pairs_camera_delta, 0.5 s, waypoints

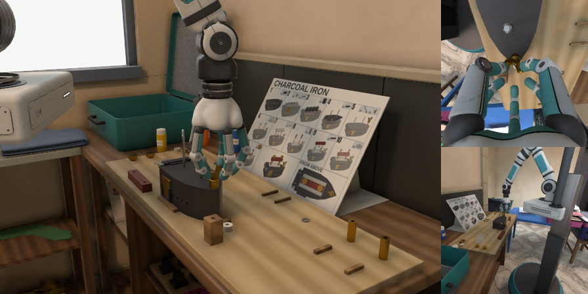R -6 45 842, 1 96 29, 87 14 -48, 40, tips 0 -28 147, 28 -9 147, 17 23 146, -16 22 147, -26 -8 147. Base. Camera 428, -1 -96 -29

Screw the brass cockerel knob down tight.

position x=-6 y=+1 z=-1 rotation rx=+0.0 ry=+13.7 rz=+4.2 grip=+1 thumb thumb_x=+0 thumb_y=-1 thumb_z=+0 index index_x=-5 index_y=+2 index_z=-2 middle middle_x=+0 middle_y=+0 middle_z=+1 ring ring_x=+0 ring_y=+0 ring_z=+0 little little_x=+0 little_y=+0 little_z=+0 | base forward=+0 left=+0 turn_left=+0.0
